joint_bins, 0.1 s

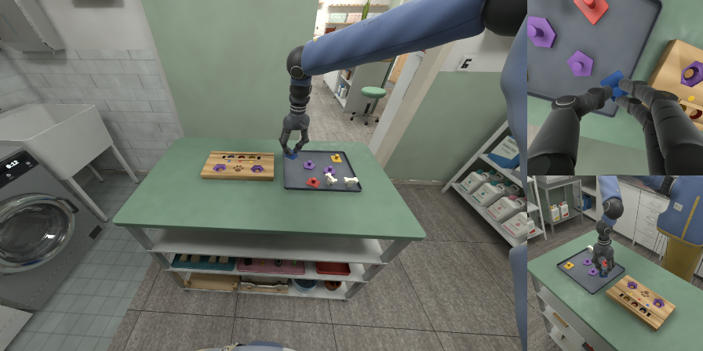R joints 120 19 -126 92 -64 27 54, 841 -90 92, 0 1 -100, -27 96 1, 6, tips 0 -15 176, 15 15 178, -15 12 178. Torso joints 594. Base. Camera 141 1 557, 74 4 -67, 6 -100 0

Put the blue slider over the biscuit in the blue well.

129 122 126 124 130 132 104 0 128 128 128 128 128 128 128 128 128 128 128 128 128
